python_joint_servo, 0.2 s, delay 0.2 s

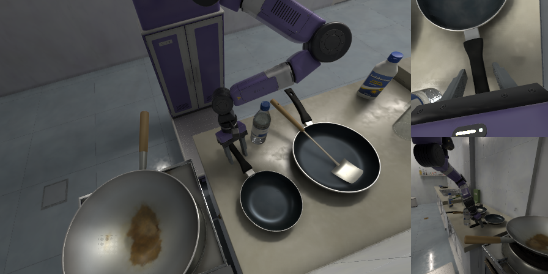R joints -50 72 142 134 164 81 62, 619 -28 783, 40 8 -91, 19 -98 -1, 58. Torso joints 490. Camera 972 -221 1525, -55 11 -83, 33 94 -9
arm.servo_j([-0.874, 1.259, 2.485, 2.330, 2.865, 1.419, 1.076])
arm.gripper.move(0.058)
torso.move(0.490)

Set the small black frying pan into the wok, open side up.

arm.servo_j([-0.864, 1.266, 2.487, 2.327, 2.858, 1.409, 1.065])
arm.gripper.move(0.018)
